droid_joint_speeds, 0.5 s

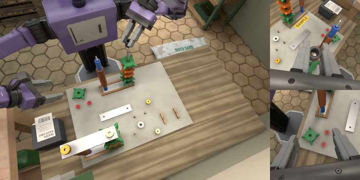R joints 115 58 92 84 99 128 -114, 460 -225 253, -24 63 -74, 93 36 0, 66. L joints 107 52 124 107 86 96 -24, 435 94 356, 34 -68 -64, -90 -45 0, 23. Torso joints 536. Base. Camera 785 -66 786, -34 22 -91, 42 91 6

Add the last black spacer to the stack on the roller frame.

[-0.32, -0.03, -0.16, 0.31, 0.08, -0.09, -0.57, 0.30, 0.00, 0.00, 0.00, 0.00, 0.00, 0.00, 0.00, 1.00, 0.000, 0.000, 0.000, 0.000]
